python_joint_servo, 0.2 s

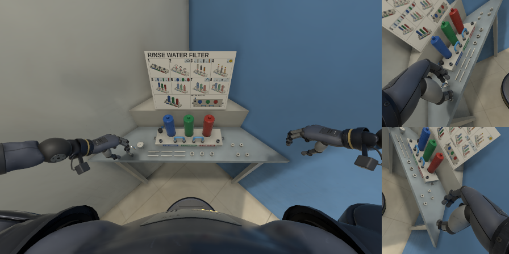R joints 59 112 -80 123 114 -36 -41, 342 -417 281, 0 0 -100, 79 61 0, 41, tips 15 19 124, 23 74 125, 6 75 125, -10 40 66, -21 39 60. L joints -14 103 -28 129 69 -9 9, 353 307 201, 0 -8 -100, -78 63 -5, 27, tips 15 -26 125, 23 -68 125, 6 -68 125, -10 -40 66, -21 -39 60. Torso joints 885. Base. Head 0 55. Camera 122 0 736, 57 0 -82, 0 -100 0
right.servo_j([1.028, 1.947, -1.393, 2.155, 1.987, -0.631, -0.710])
right.gripper.move(0.041)
right.move_thumb(0.015, 0.019, 0.124)
right.move_index(0.023, 0.074, 0.125)
right.move_middle(0.006, 0.075, 0.125)
right.move_ring(-0.010, 0.040, 0.066)
right.move_little(-0.021, 0.039, 0.060)
left.servo_j([-0.239, 1.802, -0.494, 2.254, 1.197, -0.165, 0.162])
left.gripper.move(0.027)
left.move_thumb(0.015, -0.026, 0.125)
left.move_index(0.023, -0.068, 0.125)
left.move_middle(0.006, -0.068, 0.125)
left.move_ring(-0.010, -0.040, 0.066)
left.move_little(-0.021, -0.039, 0.060)
torso.move(0.885)
base.move(0.000, 0.000, 0.000)
head.move(-0.001, 0.960)

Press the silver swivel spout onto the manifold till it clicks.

right.move_thumb(0.014, 0.019, 0.124)
right.move_middle(0.007, 0.075, 0.125)
right.move_ring(-0.010, 0.041, 0.065)
right.move_little(-0.021, 0.039, 0.059)
left.servo_j([-0.187, 1.778, -0.516, 2.242, 1.118, -0.248, 0.205])
left.move_thumb(0.015, -0.025, 0.125)
left.move_middle(0.006, -0.068, 0.126)
